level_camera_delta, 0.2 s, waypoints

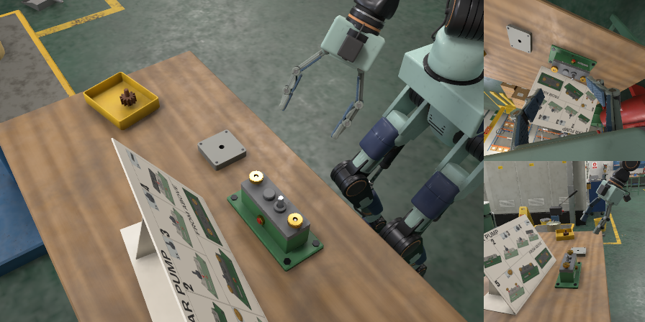R 125 602 650, -43 84 -33, 87 29 -40, 100. Camera 840, -1 75 67, 100 1 0

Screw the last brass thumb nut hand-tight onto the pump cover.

done
